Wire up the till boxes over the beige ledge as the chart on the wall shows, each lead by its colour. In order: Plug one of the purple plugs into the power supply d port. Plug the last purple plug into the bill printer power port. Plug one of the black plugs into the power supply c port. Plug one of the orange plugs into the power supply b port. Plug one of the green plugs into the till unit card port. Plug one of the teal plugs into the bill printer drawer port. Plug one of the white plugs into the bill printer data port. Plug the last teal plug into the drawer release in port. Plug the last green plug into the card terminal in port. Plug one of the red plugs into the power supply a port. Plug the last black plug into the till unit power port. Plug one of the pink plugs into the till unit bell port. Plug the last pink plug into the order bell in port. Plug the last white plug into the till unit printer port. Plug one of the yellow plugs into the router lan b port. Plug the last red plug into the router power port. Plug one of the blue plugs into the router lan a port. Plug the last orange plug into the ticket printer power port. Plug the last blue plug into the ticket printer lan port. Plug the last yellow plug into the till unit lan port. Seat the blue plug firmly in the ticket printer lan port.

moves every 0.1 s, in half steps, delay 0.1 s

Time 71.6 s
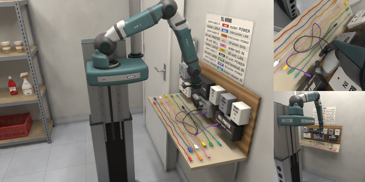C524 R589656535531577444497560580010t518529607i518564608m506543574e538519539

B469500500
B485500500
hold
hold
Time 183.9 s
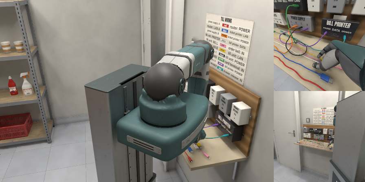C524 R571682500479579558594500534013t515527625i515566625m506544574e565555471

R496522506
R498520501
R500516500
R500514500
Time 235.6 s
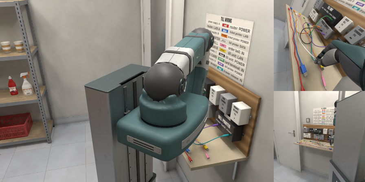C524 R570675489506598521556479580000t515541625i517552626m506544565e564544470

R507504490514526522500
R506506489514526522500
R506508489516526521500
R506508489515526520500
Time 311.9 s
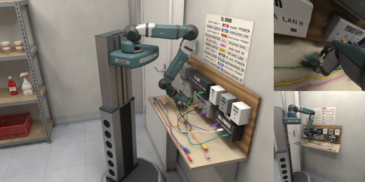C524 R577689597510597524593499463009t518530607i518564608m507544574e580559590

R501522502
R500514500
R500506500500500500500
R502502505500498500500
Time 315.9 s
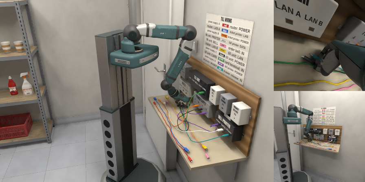C524 R579692606507597524597500474001t518534606i519556608m507544570e580560599

R500502500507508497500t500502499
R499502498515518495500
R499502498517522495500
R499502498518520492500
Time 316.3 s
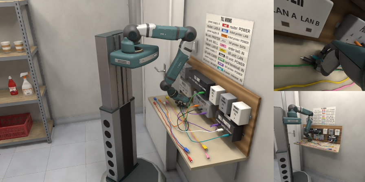C524 R579692606511595530594500466000t518534606i519555608m507544569e580562598

R500502500518520492500
R500502500516518493500
R499502498511512495500
hold
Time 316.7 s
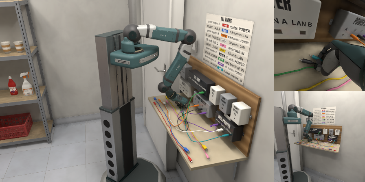C524 R580692606520590540589500454000t518535606i519555608m507544569e579566598

hold
R500500500
Rt500505498i500495497
Rt501510495i501490494m500500499
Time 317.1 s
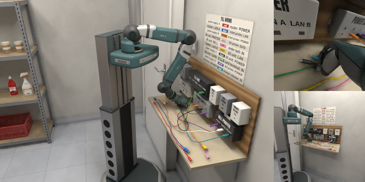C524 R580692606521589540588500453000t518535606i519555608m507544569e579567598

Rt502515492i503486491m500500498
Rt502516492i503485491m500500497
R499494498m500500497
R499478498m500500497
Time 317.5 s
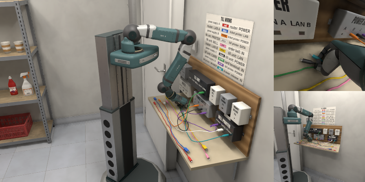C524 R580692606521589540588500453000t518535606i519555608m507544566e579567598

R493462494500502504500t502516491i503485490m500501498
R480450485499504518500m500501498
R468450477500508529500
R461456471499510533500
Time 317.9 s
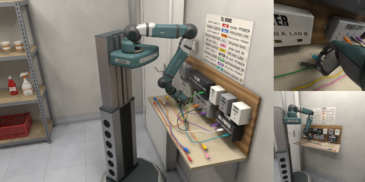C524 R576684604514591539587508451000t518536606i519554608m507545563e580558596

R458462464500512535500
R458464455502516534500
R459462448502520530500
R462460440503524527500
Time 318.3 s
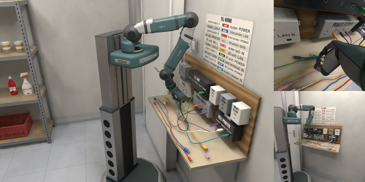C524 R567675596496592539576528442000t518536606i519554608m507545563e578540588

R465460435504526524500
R467460430505530522500
R471460425504532518500
R478462420505534515500
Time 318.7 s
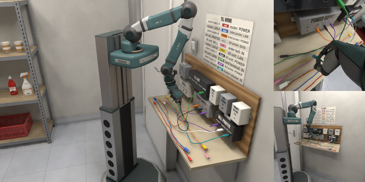C524 R559665580490589544554542427000t518536606i519554608m507545563e568522568

R483464413505534511500
R493466405502534505500
R504470400501532502500
R513474396499530498500
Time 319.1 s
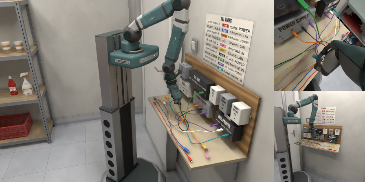C524 R558659564496588548534547418000t518536606i519554608m507545563e558514557

R519478395496526495500
R524480397496522495500
R524480397496520495500
R525480399495518493500
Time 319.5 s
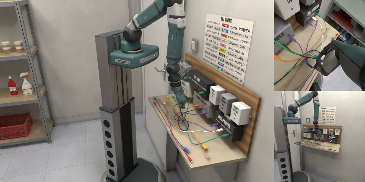C524 R563654542507588546519544412000t518536606i519554608m507545563e547508547

R528480400495516493500
R533482402496514495500
R538484404496510495500
R544486406497508497500
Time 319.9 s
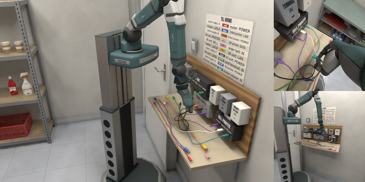C524 R571650521516589542510541409000t518536606i519554608m507545563e541506542

R549486408497506497500
R553486408497504497500
R555488412497504499500
R558488413499504498500
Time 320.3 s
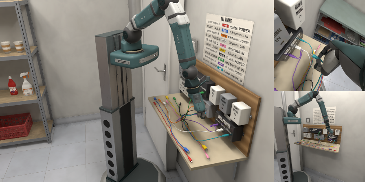C524 R582647501519590540507539408000t518536606i519554608m507545563e540510539

R559490417
R563490424497500497500
R564492441
R557496470499496498500
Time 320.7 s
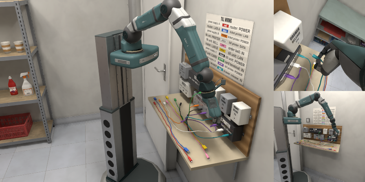C524 R596645484520590539506538408000t518536606i519554608m507545563e543518535

R542498492
R522498501499498498500
hold
hold
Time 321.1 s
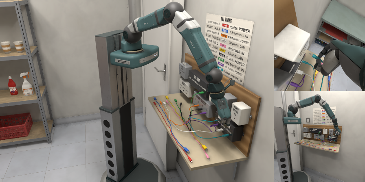C524 R603645482520590539508538408000t518536606i519554608m507545563e546523534

hold
R507500501490486498500
R512498503483476497500
R515498504488480497500
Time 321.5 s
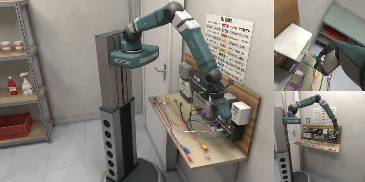C524 R604645482519591536515534407000t518536606i519554608m507545563e546523535

R513500505493490499500
R512500501497496499500
R509500500500498500500
R507500501
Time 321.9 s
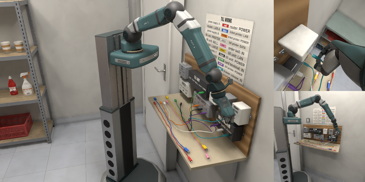C524 R607644483517593533522529407000t518536606i519554608m507545563e547523536

R505500502
hold
hold
hold
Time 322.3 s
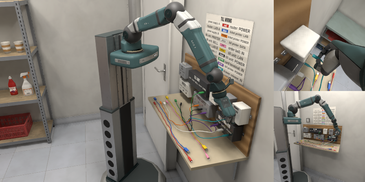C524 R607645483517593534522530407000t518536606i519555608m507545563e548523536

R503500501t502520487i504481486
Rt502521486i504480485
R505498502
R507498501
R510498502
R510498502500500500500
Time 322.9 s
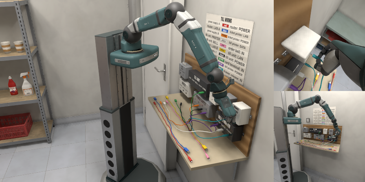C524 R608645483517593534522530407000t518536606i519555608m507545563e548524536

R510498502
R512498501
R512498503
R514498502500500500500
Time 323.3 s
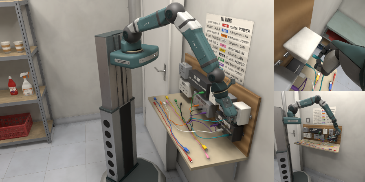C524 R609645484517592534522530407000t517536606i519555608m507545563e549524536

R515498504
R515498504500498500500
R514498502
R517498503
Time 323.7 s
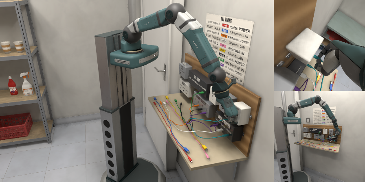C524 R611645484517592535522531407000t517536606i519555608m507545563e549525536

R519498503
R522500505
hold
hold
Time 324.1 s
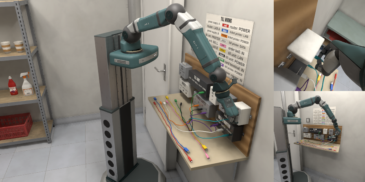C524 R611644484518592535522531408000t514537606i519555609m507545563e550525537

hold
R512500501
R504500500
R498500501500500500500
R493500499
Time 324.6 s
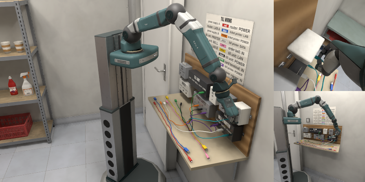C524 R611644484518592535522531407000t515537606i519555609m507545563e550525537

R495500498500500500500
hold
R497498499
hold
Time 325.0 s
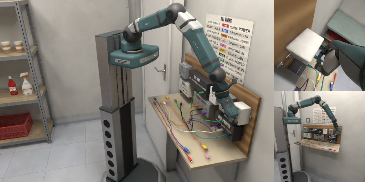C524 R611645484518592535521531407000t517536606i519555609m507545563e549525536

R497498499500500500500t503516490i503484489
Rt501506497i501494497
Rt500499500i500501500
Rt500497500i500503500
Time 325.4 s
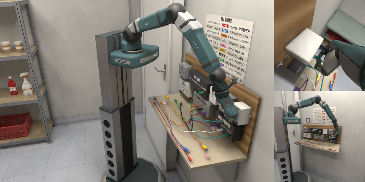C524 R611644484517592535521531407000t517536606i519555609m507545563e549525536

R498500501t499495500i499505500
R502500504t499490500i498513499m500499505
Rt500491500i499510499m500499506
Rt501497500i499506499m500500506
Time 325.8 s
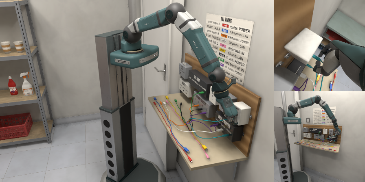C524 R610644484518592535521531407012t516528607i518564608m507544565e549524536

R500500500t501501500m499500506
Ri500499500m499500505
R499496498
R494480496m500500502
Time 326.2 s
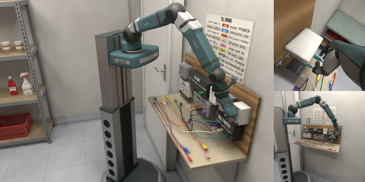C524 R610644484518592535521531407014t517527606i518567608m506544573e549524536

R488464499
R477464532
R469472568500496500500
R464484592500492500500
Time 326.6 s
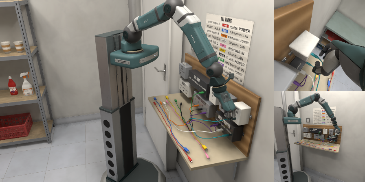C524 R607638488518592535521531407013t517527606i518567608m506544574e547518538

R465492599501492502500
R465494599501490502500
R466494600501490502500
R466494600500490500500
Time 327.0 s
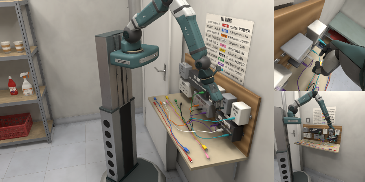C524 R598636511515592536529530409013t517527606i518567608m506544574e544504549

R468494602500488500500
R469494599501486502500
R473496586501488502500
R484498553
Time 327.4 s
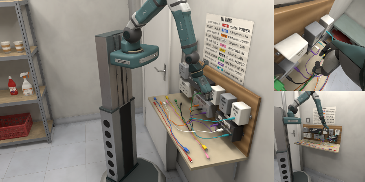C524 R590634532512592536537530412013t517527606i518567608m506544574e543497557

hold
R502500504
hold
hold
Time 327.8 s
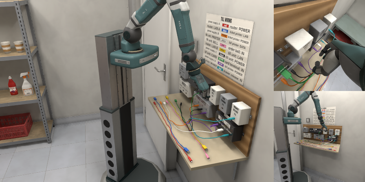C524 R589634534511592537537530412013t517527606i518566608m506544574e543496558

Rt501498504i499504506
Rt501488514i497516515
Rt499474517i497530516
R500500500500500500500t500467512i499532508
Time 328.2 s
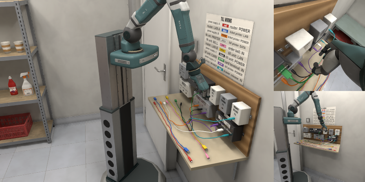C524 R590634534511592537537531412026t518520616i515578620m506544574e543496558

Rt498473503
Rt498486499i501509499
Rt498494498
hold
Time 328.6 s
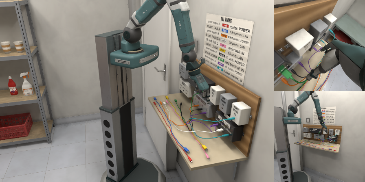C524 R590634534511592537537531412071t516489623i515606624m506544574e543496558

hold
B493500500
B480500500
R496498502 B465500500
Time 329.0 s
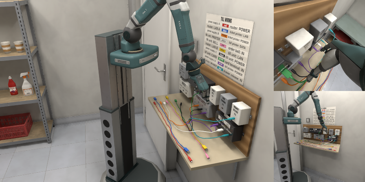C524 R589635535511592537537531413072t515487623i515604624m506544574e542496559

B454500500
B445500500
B440500500
B440500500
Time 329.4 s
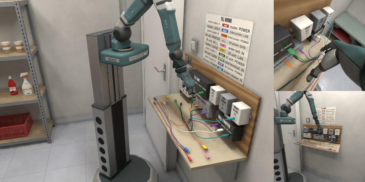C524 R571634547511592537537531412072t515487623i515604624m506544574e527496569

B442500500
B448500500
B457500499
B469500499
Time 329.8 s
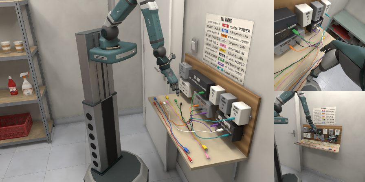C524 R551634561512592537537530412072t515487623i515604624m506544574e507496584

B483500500
hold
hold
hold
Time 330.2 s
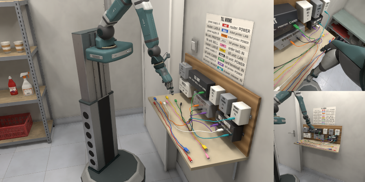C524 R546634565512592537537530412072t515487623i515604624m506544574e500496589

hold
hold
R506512519497490499500t500514502i500487501
R514528537493480499500
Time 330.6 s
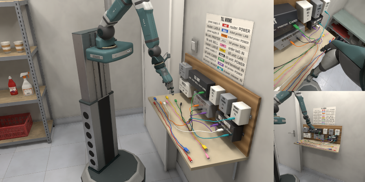C524 R546634565511592537538530413071t515488623i515604624m506544574e500496589

R517536549493474499500t500513501i500487500
R519536553491472500500i500489500
R519538553490470498500i500488500
R520538555490470498500t500503498i500488500
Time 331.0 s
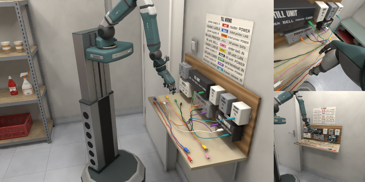C524 R550642575505594533555525420046t515504625i515585625m506544574e506501591

R518538555492472497500t500509500i500488500
R518538555492472497500t500512500i500488500
R518536555492472497500t500511500i500493500
R518536555492470497500t500510500i500495500
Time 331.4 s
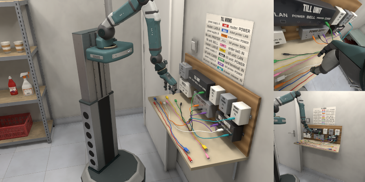C524 R553651586500596527572519433029t515513625i515570626m506544574e515508595

R518538555490470498500t500510500i500497500
R518538555491472495500t500510500
R518536555491472495500t500508498i501489497m500500499
R518536555491472495500t500503500i500499500m500500501
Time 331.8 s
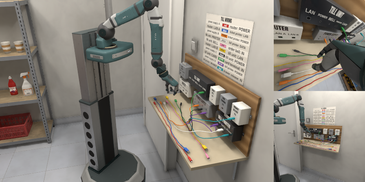C524 R557659597497598519585513449016t515525625i516567625m506544574e522515601

R516538556491472495500t501509498i501491498m500500499
R516538556489470496500t501519494i502484494m500500497
R516538556489470496500t499499501i499504501m500500501
R516538556491472495500m500500502
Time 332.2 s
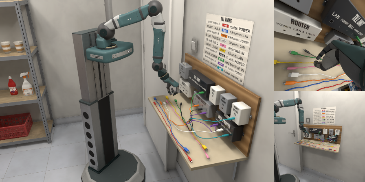C524 R560667609497599511595507468000t516538621i517552621m506544572e529524608

R516538556491472495500t499489503m500500502
R516538556491472495500
R515536554491474495500
R513532549493478494500
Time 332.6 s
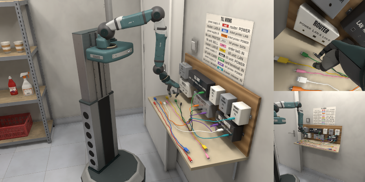C524 R564676620498600504599502488012t515528624i515566626m506544574e533533617

R507518530496486495500
R503506512
hold
R498500501
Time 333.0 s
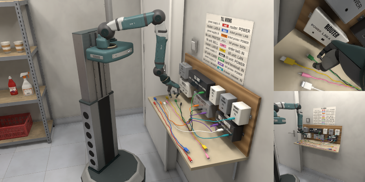C524 R565679625501600501600499497013t515527624i515566626m506544574e535538622

hold
hold
R515512509500498500500
R527526516501496502500
R524532515501496502500
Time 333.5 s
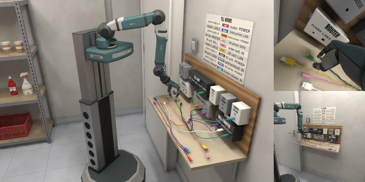C524 R567681626500600501600500498013t515527624i515566626m506544574e535541623

R515532509500498500500
R506526504
R501520502
R500512500
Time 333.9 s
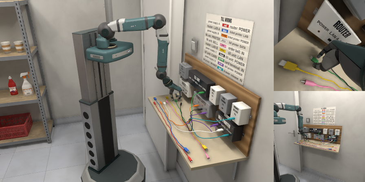C524 R570687628500600501600500499013t515527624i515566626m506544574e536547624

R500504500
hold
hold
Rt500505500i500495500
hold
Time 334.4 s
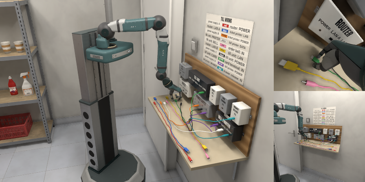C524 R570688628500600501600500499012t515527624i515565625m506544574e536547624

Rt500505500i500495500
Rt500504500i501493500
Rt500504500i501493500
Rt500504500i501492499
